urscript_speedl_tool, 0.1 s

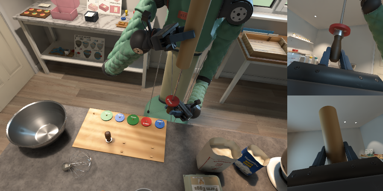R 160 228 460, 72 -50 -48, -55 0 -83, 50. L 157 621 464, -75 -54 -39, -46 0 89, 28. Camera 824, 4 75 66, 100 -5 0

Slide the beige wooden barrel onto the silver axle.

speedl(in_tool([-0.186, 0.003, -0.106, 0.00, 0.00, 0.00]), a=5) # right
rq_move(147) # right
speedl(in_tool([0.000, 0.000, 0.000, 0.00, 0.00, 0.00]), a=5) # left
rq_move(255) # left
